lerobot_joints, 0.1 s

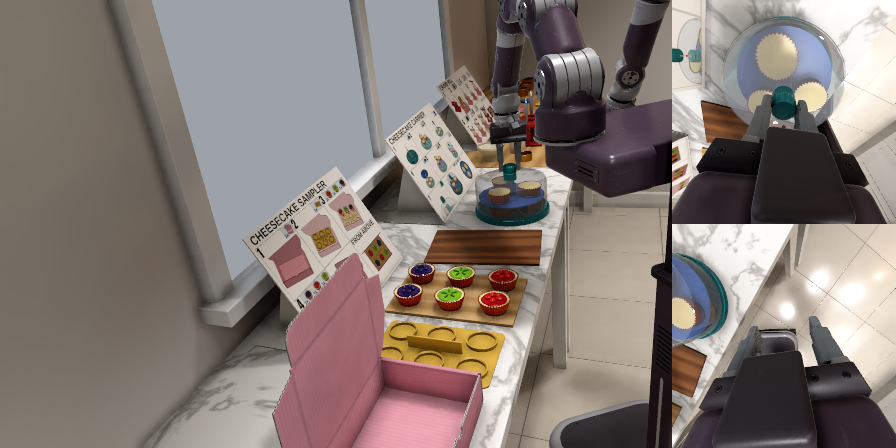R joints -8 2 75 84 -51 0 51, 425 -139 156, 33 5 -94, 13 -99 0, 69. L joints -10 41 30 80 0 29 -14, 480 117 143, -1 0 -100, -40 -92 0, 35. Torso joints 826. Base. Camera -912 774 686, 91 -9 -39, -17 -97 -17
{"right_j1.pos": -7.9, "right_j2.pos": 1.7, "right_j3.pos": 75.1, "right_j4.pos": 83.5, "right_j5.pos": -51.0, "right_j6.pos": 0.0, "right_j7.pos": 51.4, "right_grip.pos": 73, "left_j1.pos": -9.7, "left_j2.pos": 40.9, "left_j3.pos": 30.3, "left_j4.pos": 79.8, "left_j5.pos": 0.0, "left_j6.pos": 29.5, "left_j7.pos": -13.8, "left_grip.pos": 37, "t1.pos": 825.8, "forward.pos": 0.0, "left.pos": 0.0, "turn_left.pos": 0.0}

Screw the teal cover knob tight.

{"right_j1.pos": -7.9, "right_j2.pos": 1.8, "right_j3.pos": 75.0, "right_j4.pos": 83.5, "right_j5.pos": -51.0, "right_j6.pos": 0.0, "right_j7.pos": 51.4, "right_grip.pos": 73, "left_j1.pos": -9.5, "left_j2.pos": 41.0, "left_j3.pos": 30.3, "left_j4.pos": 79.5, "left_j5.pos": 0.9, "left_j6.pos": 29.7, "left_j7.pos": -40.8, "left_grip.pos": 21, "t1.pos": 825.8, "forward.pos": 0.0, "left.pos": 0.0, "turn_left.pos": 0.0}
